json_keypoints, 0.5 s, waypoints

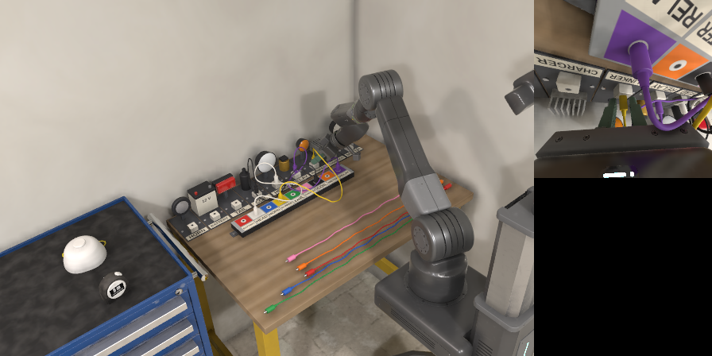R 764 -165 44, 60 34 -73, -50 87 0, 22. Base. Camera -547 873 1205, 68 -42 -59, -58 -81 -9
{"arm": {"points": [693.0, -206.1, 131.2, 775.0, -183.2, 44.0, 753.9, -146.5, 44.1]}, "base": [0.0, 0.0, 0.000]}

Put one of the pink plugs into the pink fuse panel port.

{"arm": {"points": [648.9, -188.1, 269.3, 712.4, -201.0, 165.0, 701.4, -149.9, 165.1]}, "base": [0.1, 0.1, 0.000]}
